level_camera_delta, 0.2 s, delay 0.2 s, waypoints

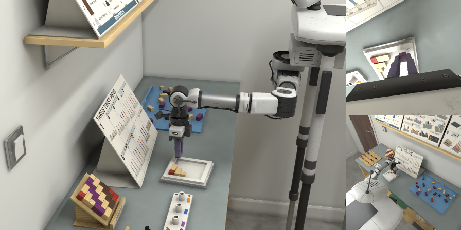R 30 858 1497, 1 100 0, 27 -1 96, 18. Base. Camera 1780, 0 43 90, 100 -1 0

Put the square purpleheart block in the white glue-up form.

R497501489499500500482 B500500500
